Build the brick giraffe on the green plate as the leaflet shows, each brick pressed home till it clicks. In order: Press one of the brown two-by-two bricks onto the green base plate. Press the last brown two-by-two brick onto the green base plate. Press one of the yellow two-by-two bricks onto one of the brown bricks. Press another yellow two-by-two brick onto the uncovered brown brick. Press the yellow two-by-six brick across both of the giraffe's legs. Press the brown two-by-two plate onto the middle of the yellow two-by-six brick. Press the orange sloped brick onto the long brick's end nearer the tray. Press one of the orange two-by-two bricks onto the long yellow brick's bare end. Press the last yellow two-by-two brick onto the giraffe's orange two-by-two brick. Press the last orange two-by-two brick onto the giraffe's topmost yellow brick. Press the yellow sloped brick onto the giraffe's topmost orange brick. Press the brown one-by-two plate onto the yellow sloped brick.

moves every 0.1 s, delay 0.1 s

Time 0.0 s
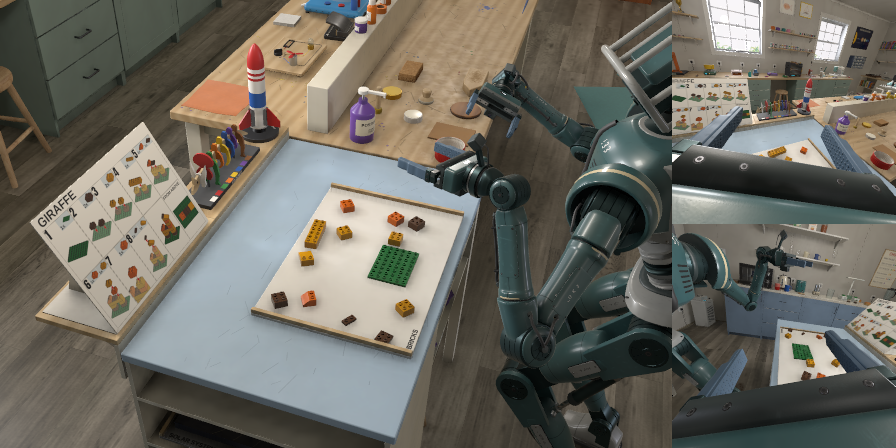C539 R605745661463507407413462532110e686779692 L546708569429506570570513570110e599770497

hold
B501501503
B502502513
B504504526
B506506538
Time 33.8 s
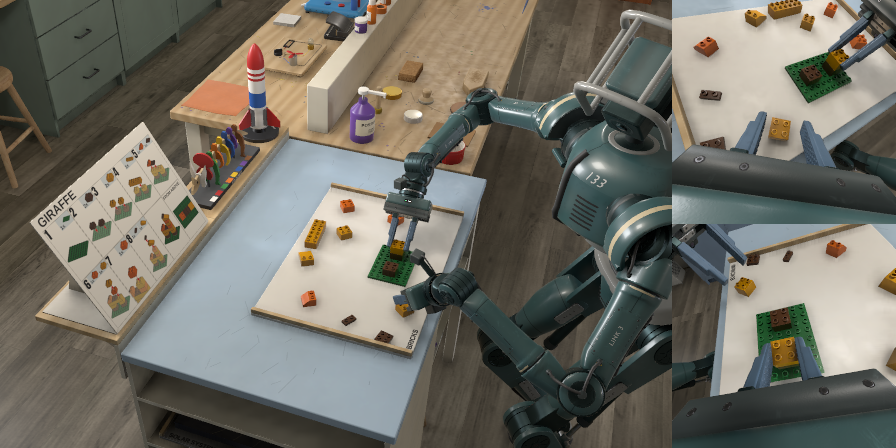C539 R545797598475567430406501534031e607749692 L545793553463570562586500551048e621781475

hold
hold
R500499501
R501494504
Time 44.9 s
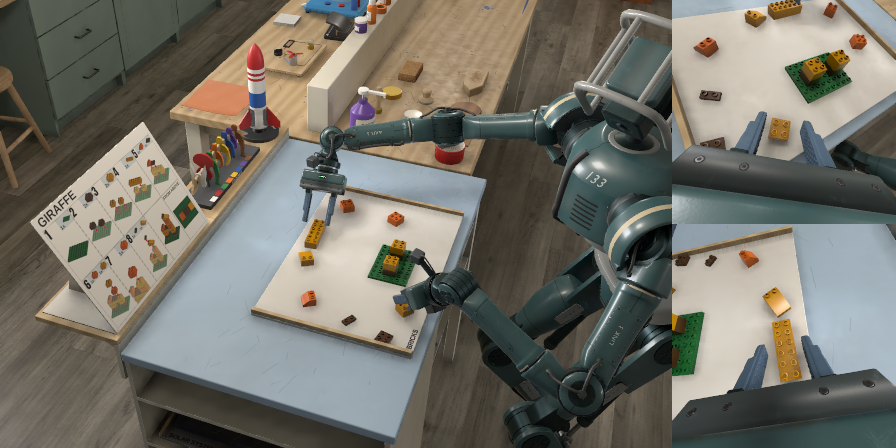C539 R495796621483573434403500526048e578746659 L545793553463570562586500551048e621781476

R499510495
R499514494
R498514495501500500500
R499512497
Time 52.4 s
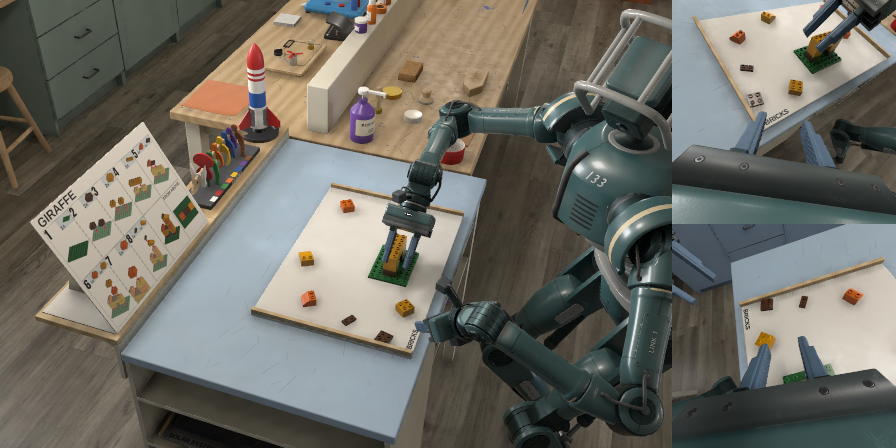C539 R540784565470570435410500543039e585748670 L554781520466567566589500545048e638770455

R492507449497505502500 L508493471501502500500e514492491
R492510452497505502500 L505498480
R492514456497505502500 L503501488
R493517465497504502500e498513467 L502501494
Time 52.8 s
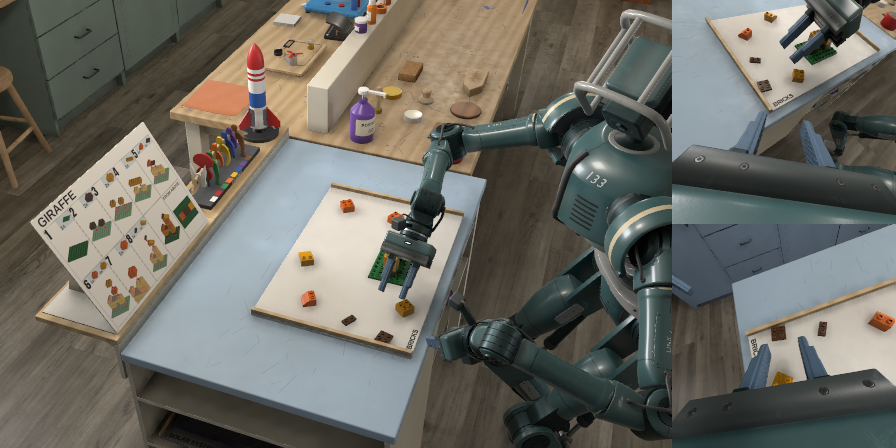C539 R536787544463566435413500549039e578754651 L558778507468566568590500543048e645766450

R494520476498503501500e501511477 L500501498
R495518487498502501500
R498514494
R499507499
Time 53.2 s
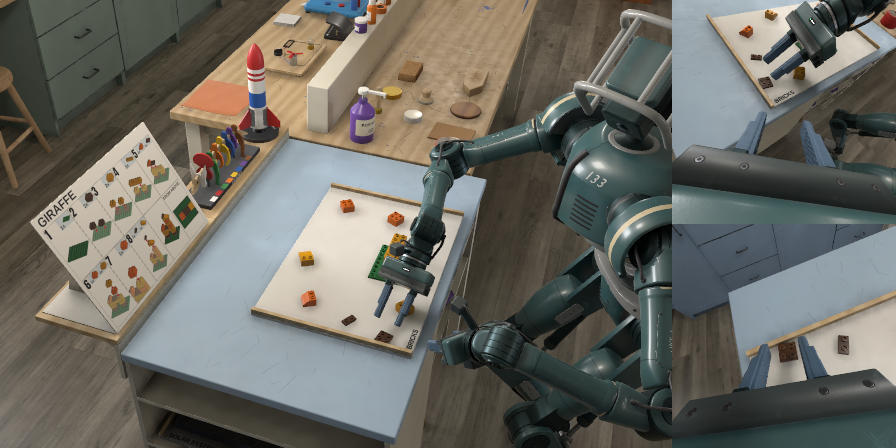C539 R534795532459564434415500553039e578759640 L558778505468566568590500543048e646765450

hold
hold
R500500500
R500501499500501500500
R498505498
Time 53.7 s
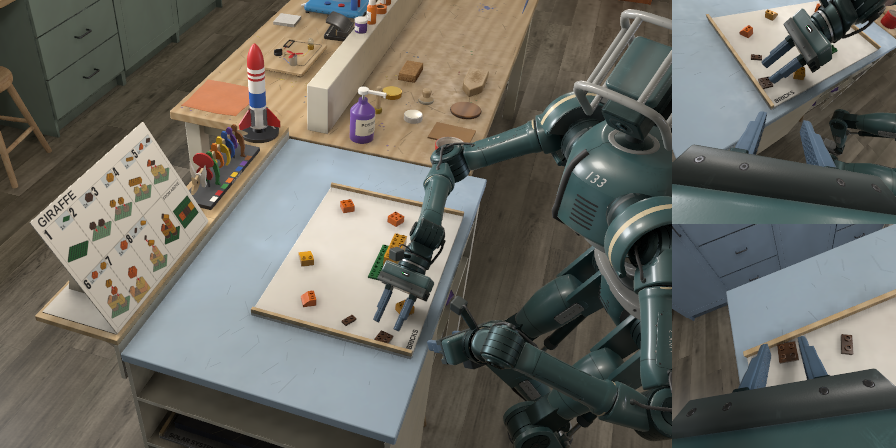C539 R534796532459563434415500553039e579761639 L558778505468566568590500543048e646765450

R497510496
R496513495
R497514496
R498512498
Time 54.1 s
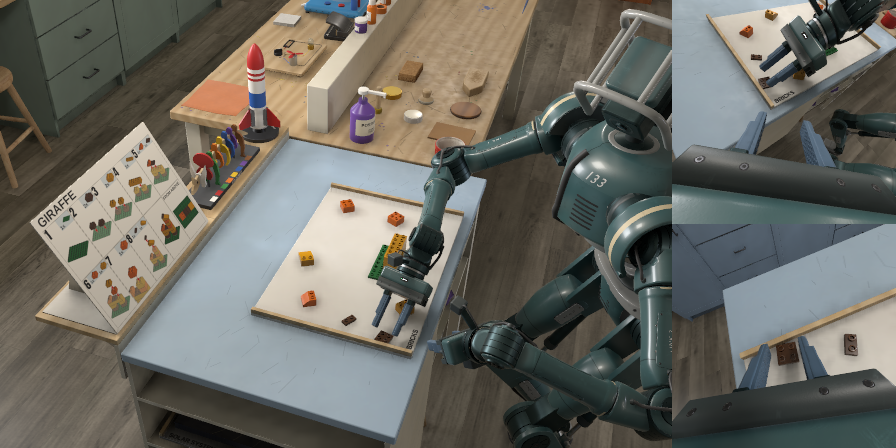C539 R533800530458563435416500554039e579762637 L558778505468566568590500543048e646765450

R499509499
R499505499
R500503500
hold
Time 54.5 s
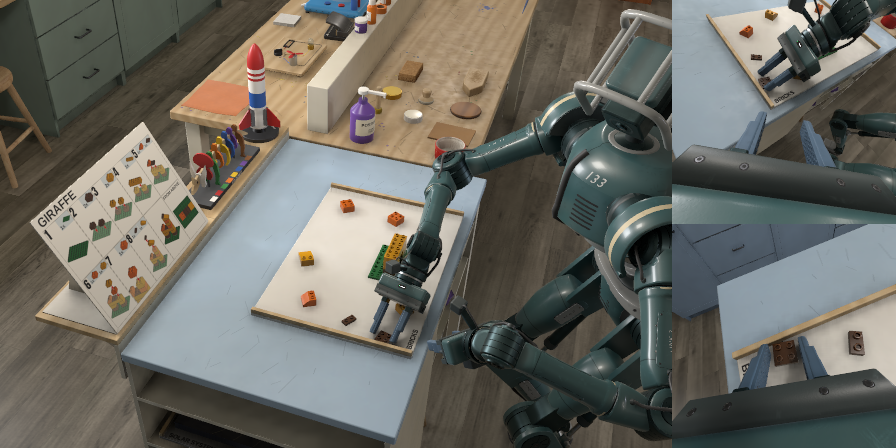C539 R532804530458563435416500554039e580764636 L558778505468566568590500543048e646765450

hold
hold
R500500500500500500461
hold
hold
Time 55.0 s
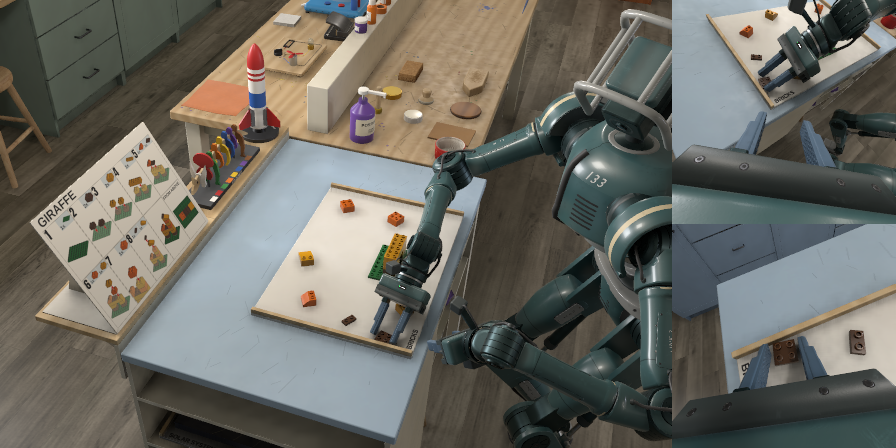C539 R532804530458563435416500554034e580764636 L558778505468566568590500543048e646765450

hold
R500496501 L497501503
R500488503 L491502508500497500500
R501479510500499500500 L483503515500493500500
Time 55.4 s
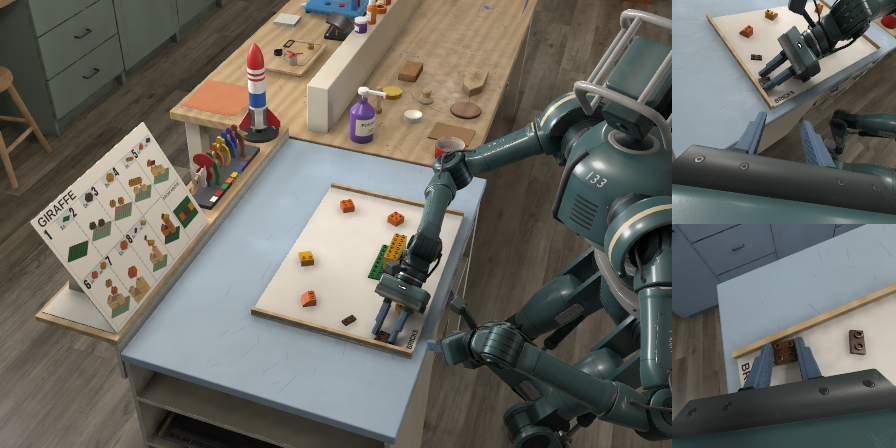C539 R532804530458563435416500554031e580764636 L558778506468566568590500543048e645765450

R504472521500498500500 L475504520499488500500
R506469534500496500500e497480538 L468505526499483500500
R507470543500495499500e501478546 L464505529499481499500
R508474549500495499500e506477550 L463506530499480499500
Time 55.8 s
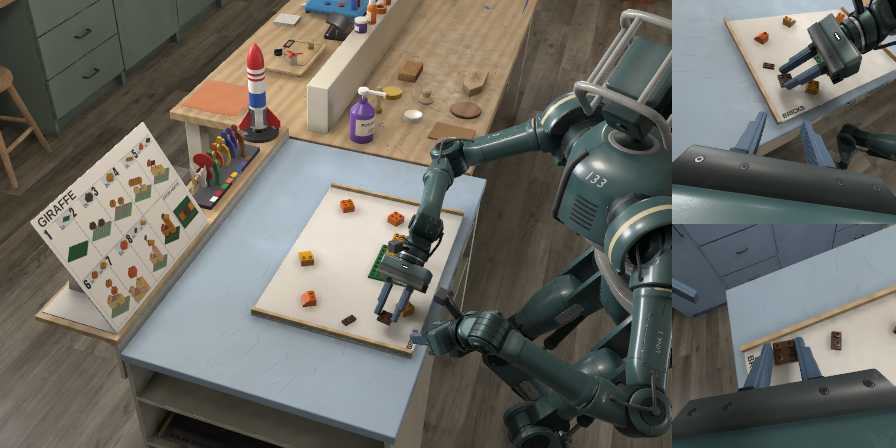C539 R534793538460563433414500552031e579758646 L548780514457566561582500557048e638769454

R509478552500495499500e512480550 L462506529498479499500
R509483554500494500500e518482551 L463506529498479499500
R509487555500494500500 L463506530499479499500
R509493555500494499500 L464507529499479499500
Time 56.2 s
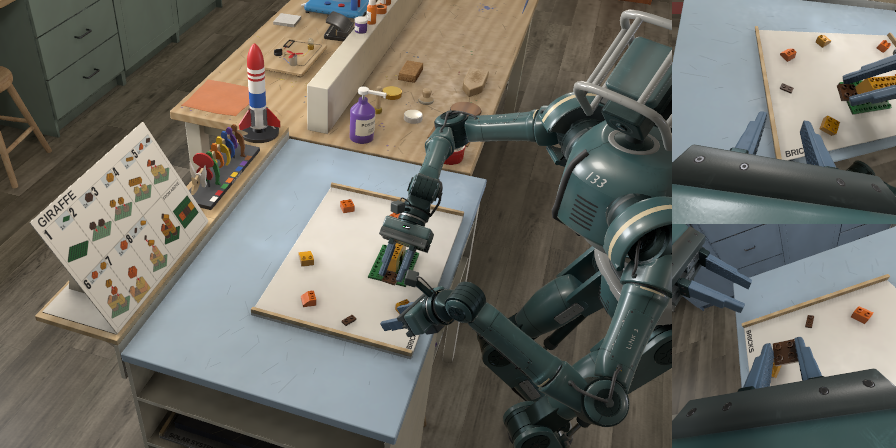C539 R537783560465563431411500545031e584750667 L532783526443568546563500578048e623775466

R510498555500494499500 L463507529499479499500
R509504550500495499500 L464507528499479499500
R507506543501496500500 L464508529499479498500
R504507531500497500500 L465508530499479498500e468489543
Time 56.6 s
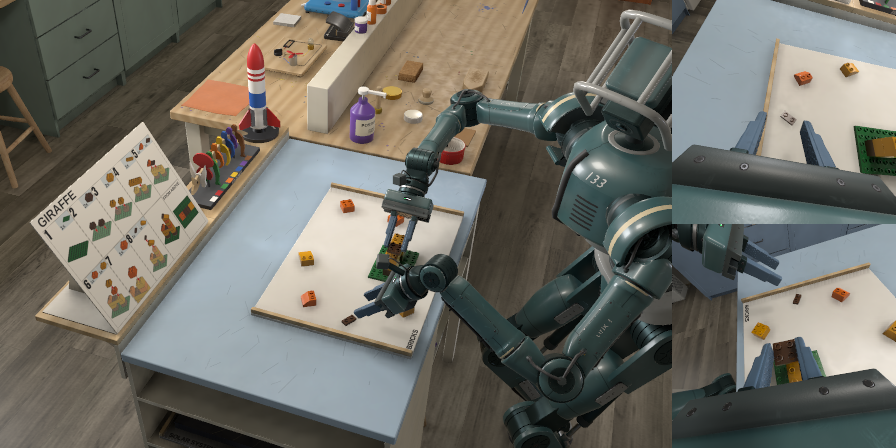C539 R541782582471563428407501538031e596745685 L517785539434570527537500593048e610778483

R502509519500498500500 L465508530500479498500e466477537
R501508510 L465508528500480499500e465469535
L466509527500480498500e467464539
L469508525500482498500e471463541
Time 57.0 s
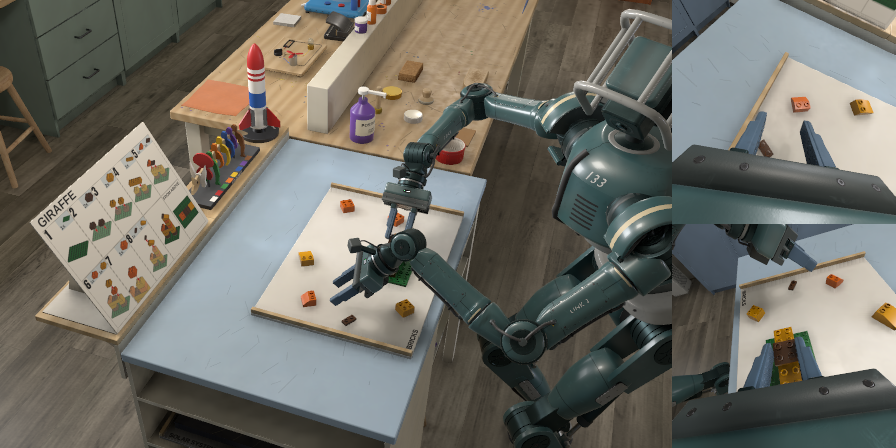C539 R543785591473563427406500535031e602745691 L503788551430572506509500600048e596770500

L474508521500484499500e478465541
L480508515500487499500e486472537
L487507509500491499500e493481528
L493506503
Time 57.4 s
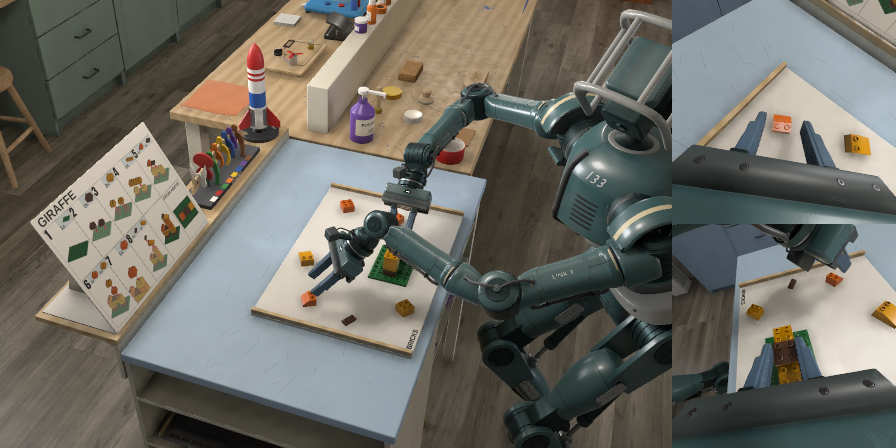C539 R543785591473564428406500535031e602745691 L491791560432573490485500599048e586756517

hold
hold
hold
L500501501500499500500
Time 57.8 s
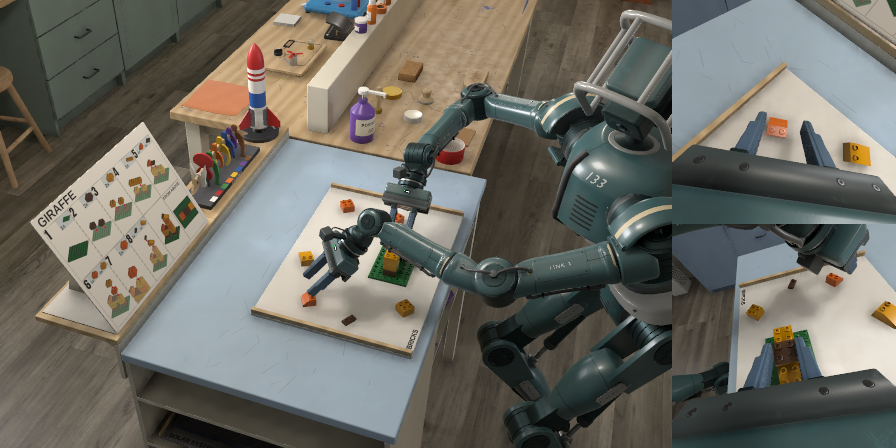C539 R543785591473564428406500535031e602745691 L489793561433573487482500598048e585753521

hold
hold
L500500499
R500502499
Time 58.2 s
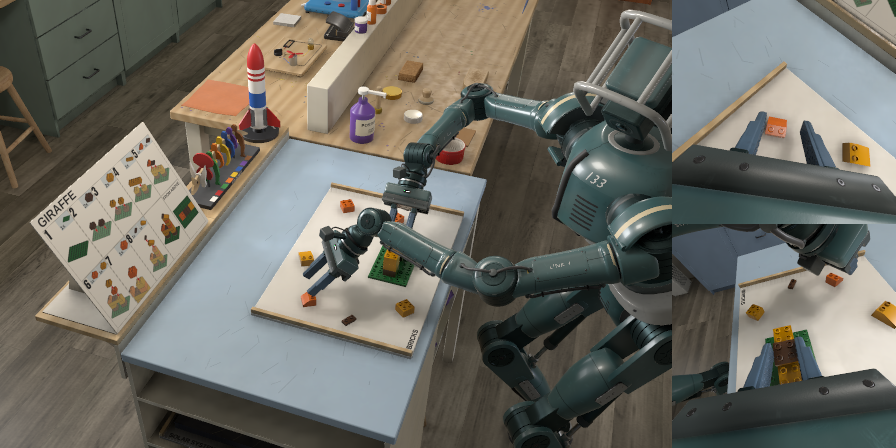C539 R543785591473564428406500535031e602745691 L489793561433573487481500598048e585753522

R500505499500499499500
R500507499
R499505500500499500500
R499503500
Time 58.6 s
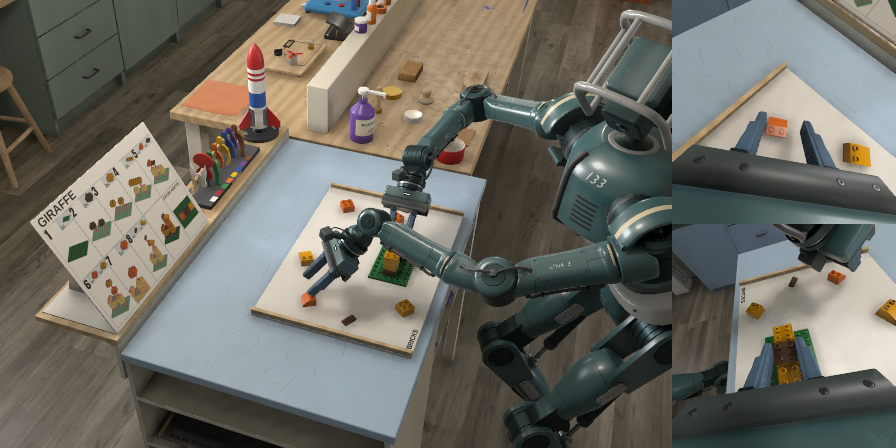C539 R543787591475564427406501534031e602746690 L489793561433573487481500598048e585753522

R499502498
hold
R501502498
R501501500
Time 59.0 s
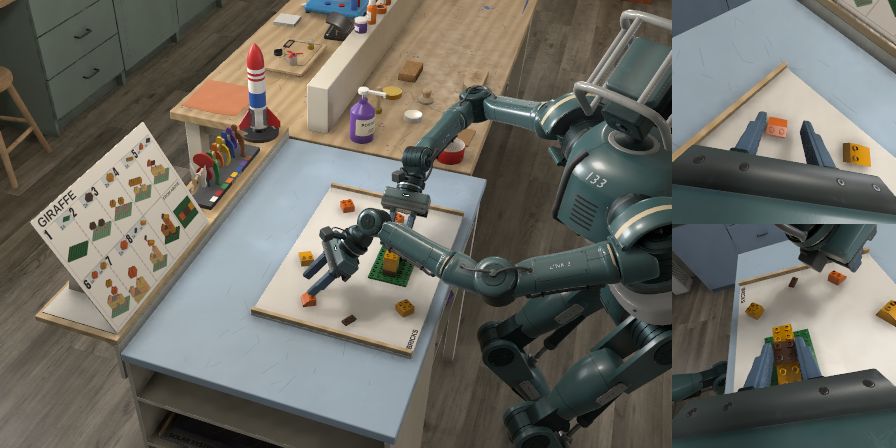C539 R543787590474564427406501534031e602746690 L489793561433573487481500598048e585753522

R501501502
R500503502
R500508501501500499500
R500511500502500499500
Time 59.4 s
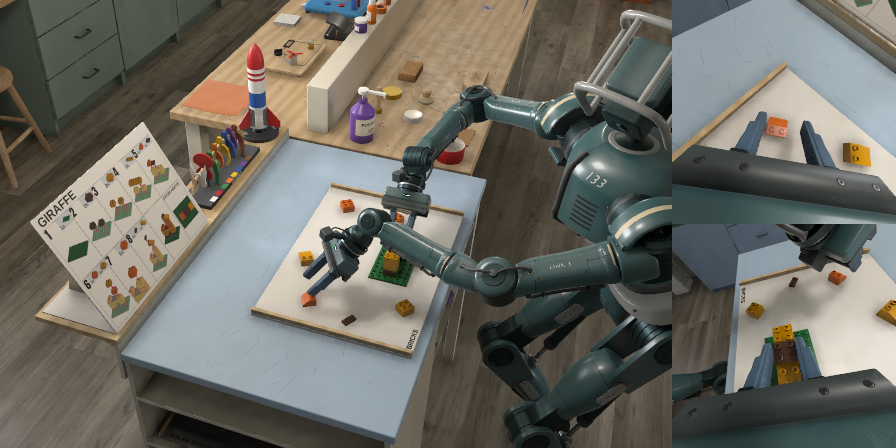C539 R543787591474563427406501534031e602746690 L489793561433573487481500598048e585753522

R500513500
R500512500502500499500
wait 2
R500507500502500499500
R500503500501500500500
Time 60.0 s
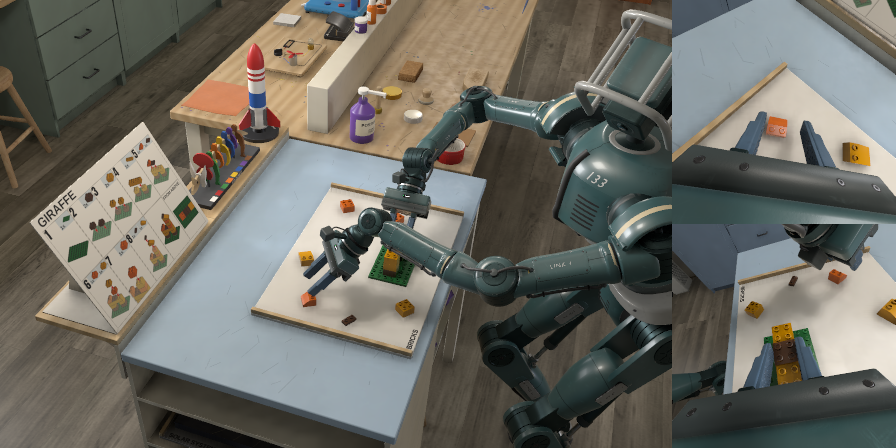C539 R543788590474563427406500534031e602746690 L490793561433573487481500598048e585753522

R500501500
R500500500500500500517
hold
hold
hold
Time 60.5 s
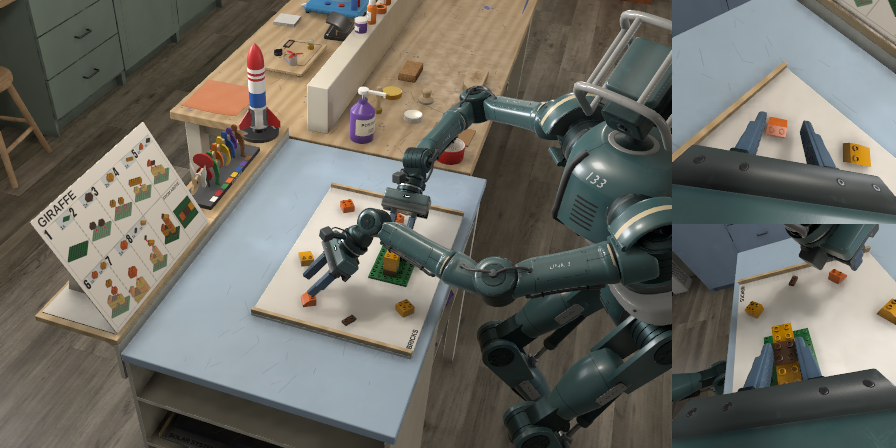C539 R543788590474564427406500534031e602746690 L489793561433573487481500598048e585753522

hold
hold
hold
hold
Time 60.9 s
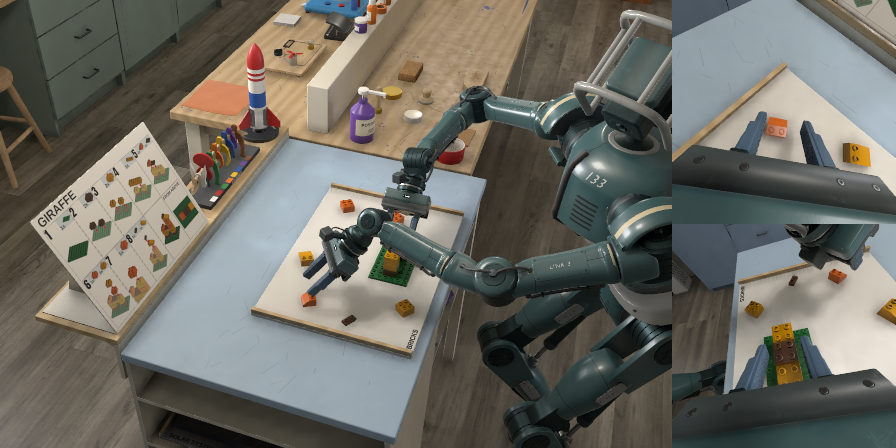C539 R543788590474564427406500534048e602746690 L489793561433573487481500598048e585753522

R500499501 L500500500
R502496507 L501498500500500502500
R505493516 L502496500499500504500e500499491
R508491529500504500500 L501498499498500507500e500500490
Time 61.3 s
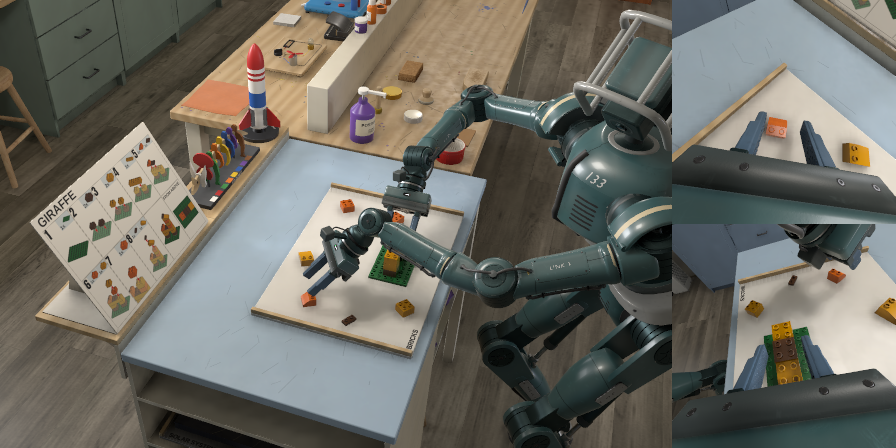C539 R543787593474564427406500534048e603746691 L490792561432572487481500598048e585754521

R509491541501509500500 L498500499498500508500
R508499552501514499500 L498503500499501507500e501503493
R506509556501516499500 L498502500500501505500
R504517557501517499500 L499501500500500503500
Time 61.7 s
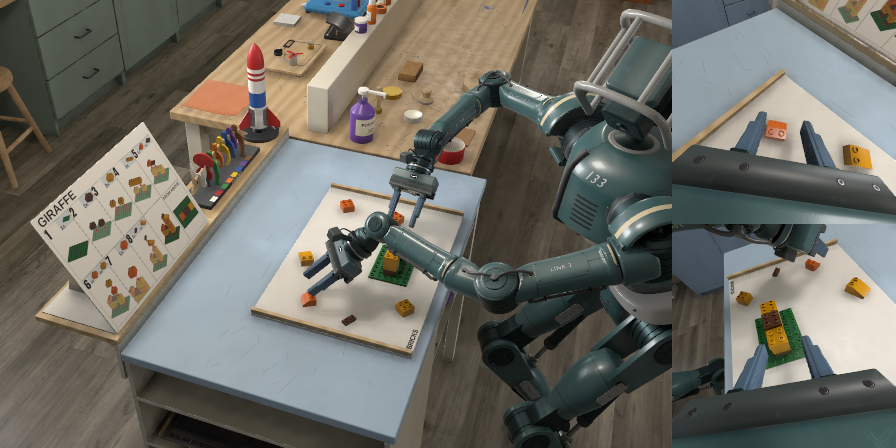C539 R547785610464565433412500547048e615740700 L489792561425564486482500598048e586754518

R502519554501517499500
R501519547501515499500
R501516538501513499500
R500514525501509499500
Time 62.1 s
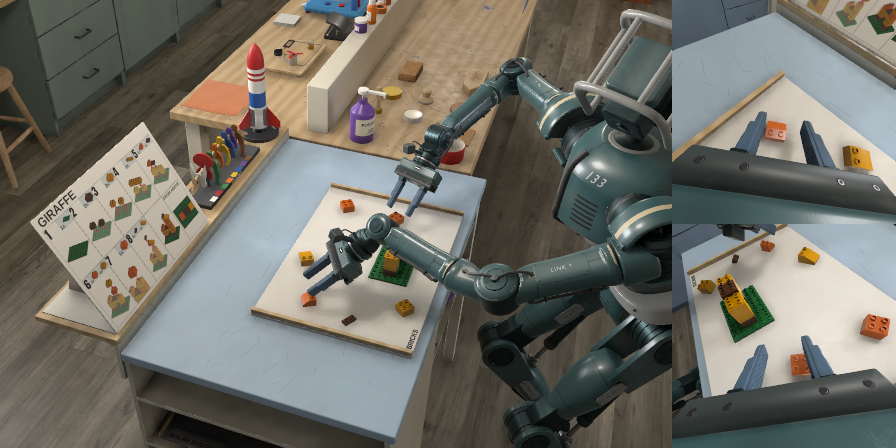C539 R548793632451566444425500566048e630733706 L489792561424563486481500598048e586754517

R499511514501505500500
R499507505501503500500
hold
hold
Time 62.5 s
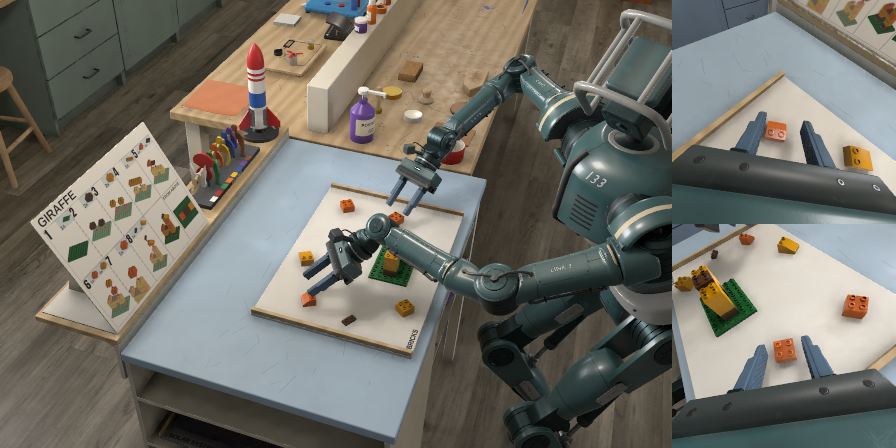C539 R548796637447567448430500572048e633732706 L489793561424563486481500598048e586754517

R500500500
hold
L499501499
L497506498e498495500
L496512496e497494501
L495516496500499500500e498494504
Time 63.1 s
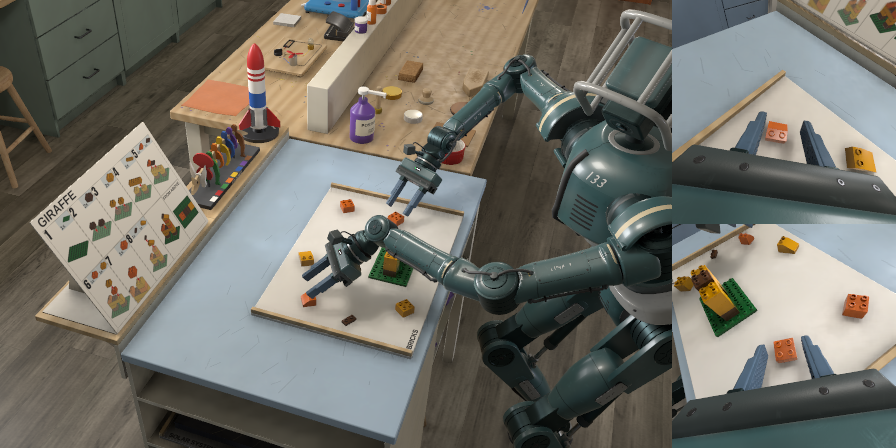C539 R548796637447567448430500572048e633732706 L488794561424563486481500598048e585754517

L496517496e499496505
L497514497e499498505
L499511498e500499503
L500507500e499499503
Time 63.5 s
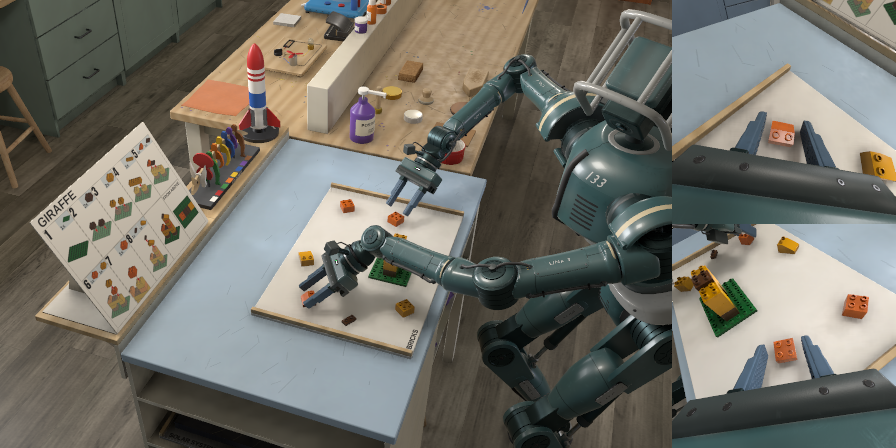C539 R548796637447567448430500572048e633732706 L487800559424563485480500598048e585752519

Le499498501
L500501501
hold
hold
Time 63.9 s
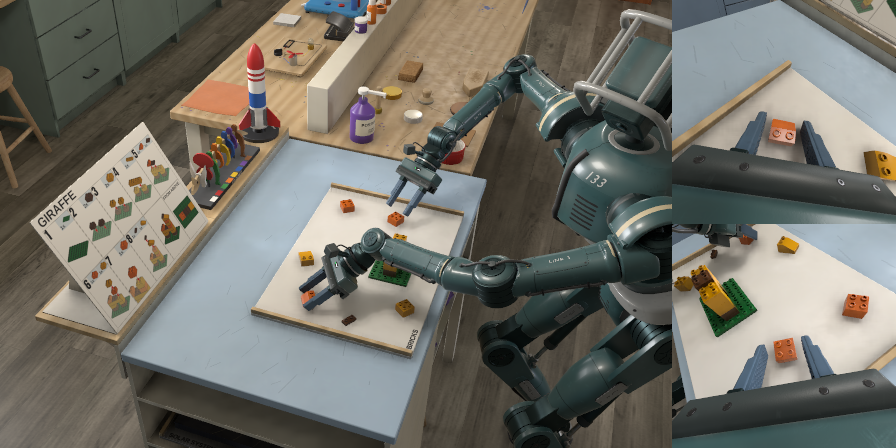C539 R548796637447567448430500572048e633732706 L487802559424563485480500598048e585751520

L500500499500500500460
L500500499500500500460
L500500500500500500460
L500500501500500500461
hold
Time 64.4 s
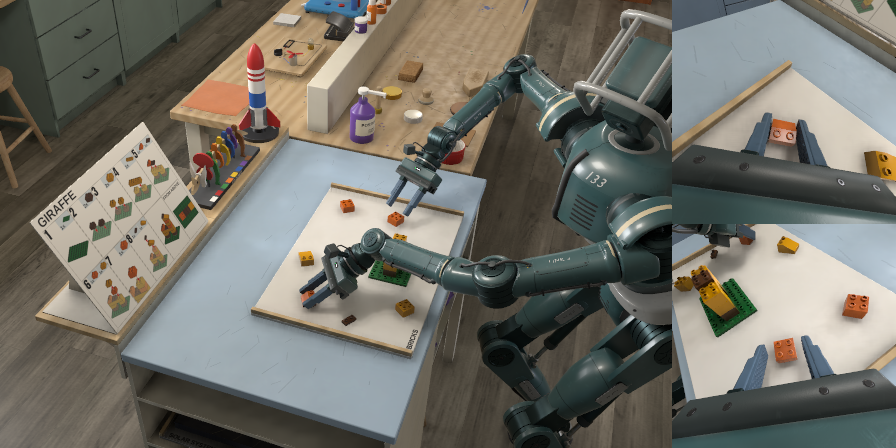C539 R548796637447567448430500572048e633732706 L487802559424563485480500598031e585751520

hold
L500499500
L501492500e497491496
L501484501500502500500e495485491
L503480503500507500500e495485482
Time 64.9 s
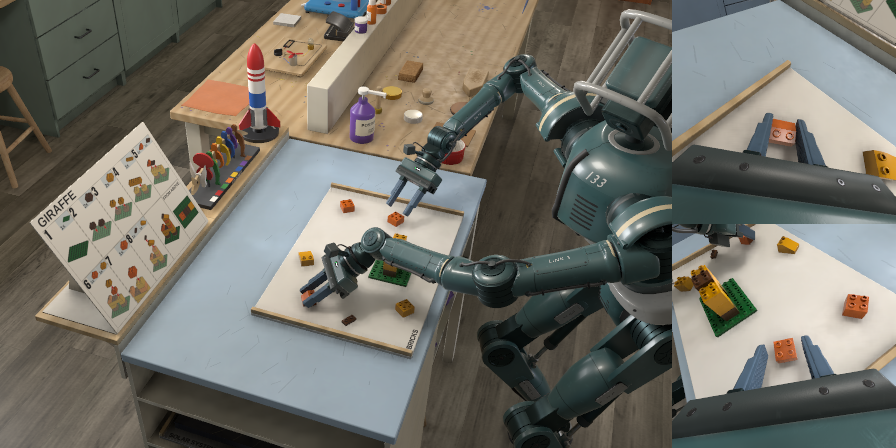C539 R548796637447567448430500572048e633732706 L487801559424563485480500598031e584750519

L505481505500513500500
L508483507500517500500
L510484509500519500500
L512487511500520500500
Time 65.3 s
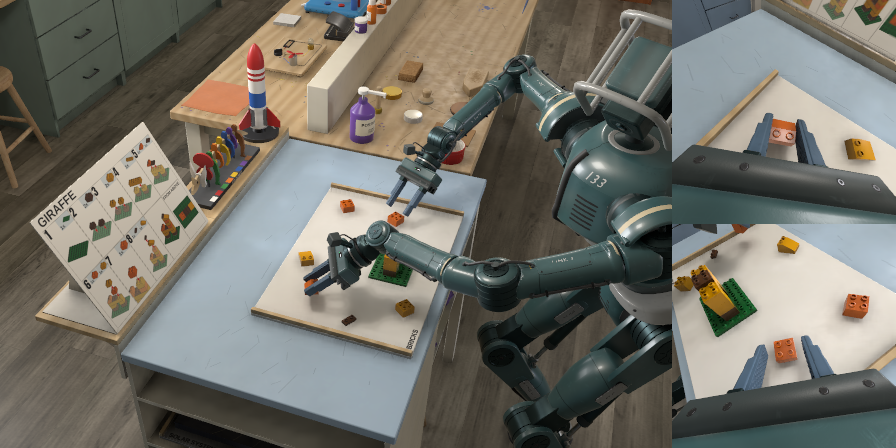C539 R548796637447567448430500572048e633732706 L489793561422563497496500600031e583745509

L514489512500521500500
L516492512500520499500
L517493512500520499500
L517494513501520500500
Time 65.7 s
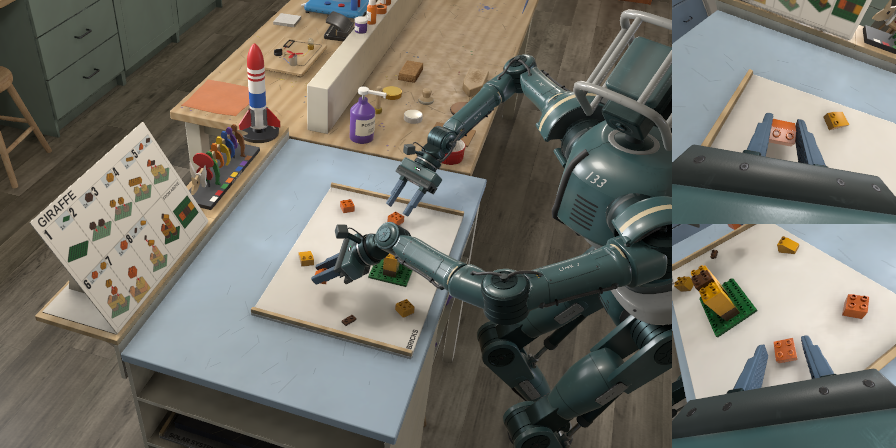C539 R548796637447567448430500572048e633732706 L495788566425563519525500597031e584742499

L517496512501520500500
L518497512500520500500
L519496512500520500500
L519496513500520500500
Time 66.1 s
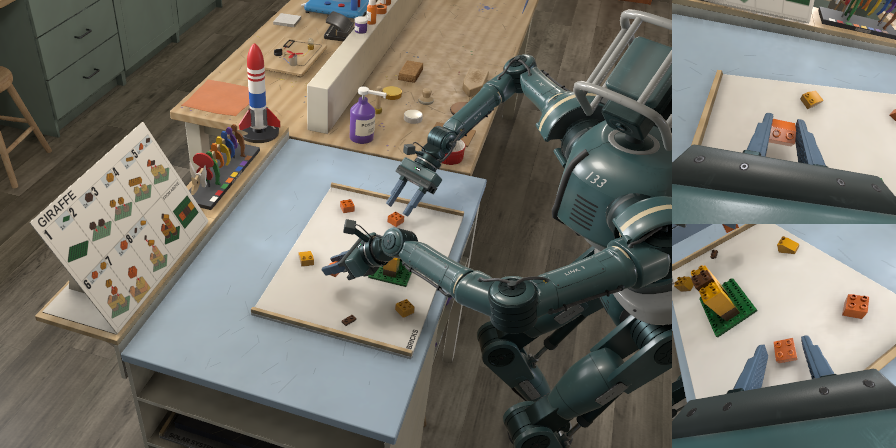C539 R548796637447567448430500572048e633732706 L502786571433563540552500586031e586740491

L519496512500520500500
L520497512500520500500
L519496512500520500500
L519496512500520500500
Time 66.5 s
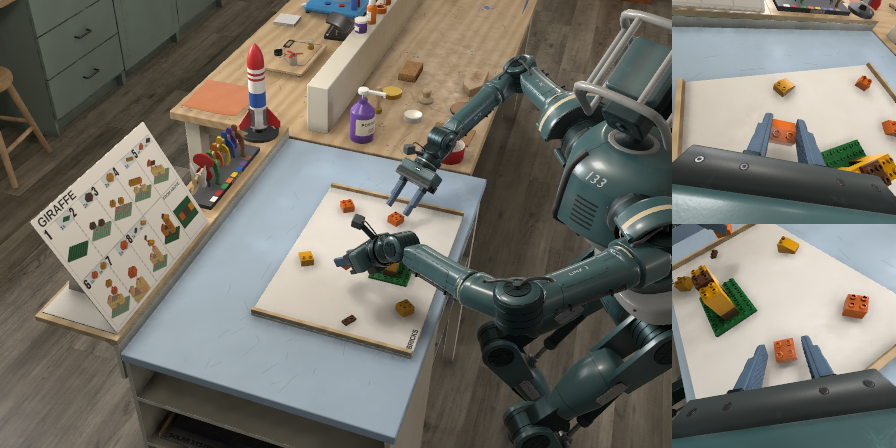C539 R548796637447567448430500572048e633732706 L510784576447563557574500567031e587737488

L520496511500521500500
L521497511500521500500
L521496511500520500500
L521496511500520500500
